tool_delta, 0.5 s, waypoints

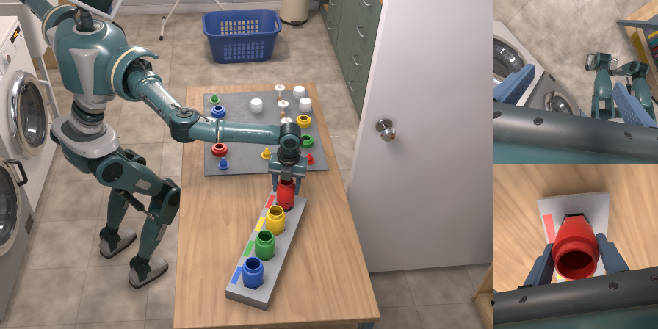R 120 1102 1082, 0 100 -1, 98 0 -21, 56. L -607 940 1970, 1 100 0, 71 0 -70, 110. Base. Camera 2017, 0 68 73, 100 0 0

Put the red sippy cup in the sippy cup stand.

R500500530500500500494 L500500500 B500500500
